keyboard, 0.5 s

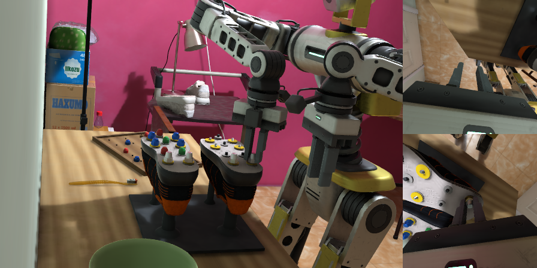R 161 359 1087, 0 100 -1, 87 0 -49, 16. L 249 303 849, 0 100 0, -26 0 97, 30. Base. Camera 1350, 3 28 96, 99 -12 0

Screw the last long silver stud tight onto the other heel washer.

R> s1 e62 x16
